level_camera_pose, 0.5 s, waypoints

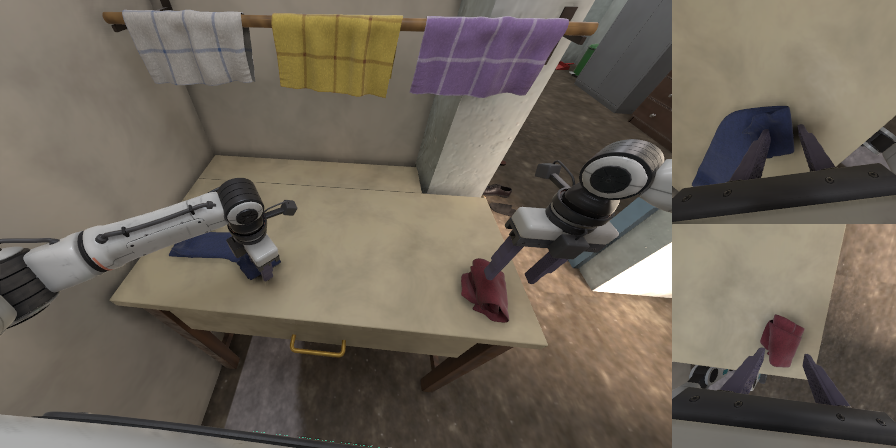R 356 452 262, -1 100 0, 99 1 -10, 71. L -187 542 336, -12 98 13, 63 18 -76, 51. Base. Head 6 49. Camera 1340, 0 75 66, 100 0 0
R589613316499600500599501490071 L453635334488598513563518424051 B500500500 E500500

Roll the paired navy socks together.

L453635334488598512563517424026
